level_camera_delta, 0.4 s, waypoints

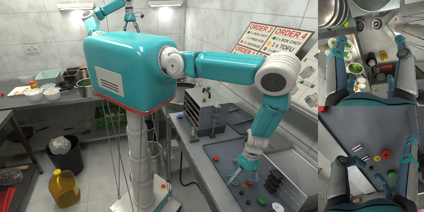R 356 679 515, -2 100 0, 50 1 -86, 33, tips 0 -23 111, 92 0 112, 0 23 111, -96 0 108. L -208 210 1403, 0 100 0, 76 0 -65, 126, tips 0 73 123, 73 0 123, 0 -73 123, -73 0 123. Base. Camera 746, -1 52 86, 100 2 0

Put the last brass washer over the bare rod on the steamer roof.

R517554489500520499501i504500496m500500500r500500500 L500500500 B500500500
